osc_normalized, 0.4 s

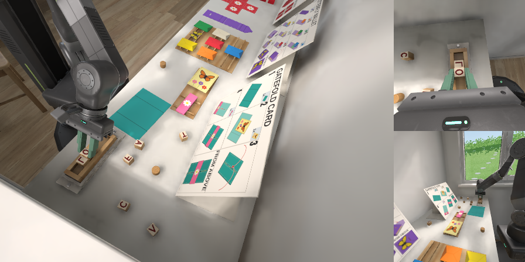R 295 -368 62, -10 -52 -85, -98 18 0, 25. Base. Camera 585 -544 622, 0 53 -85, 96 25 15

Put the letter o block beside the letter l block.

[0.002, -0.006, -0.072, 0.000, 0.000, 0.000, 0.79, 0.000, 0.000, 0.000]
